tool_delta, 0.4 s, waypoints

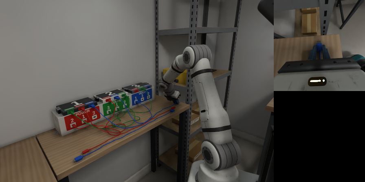R 270 465 1111, 45 80 40, 67 0 -74, 19. Camera 481, -1 31 95, 100 5 0

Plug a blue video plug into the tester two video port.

R498502486500500500481
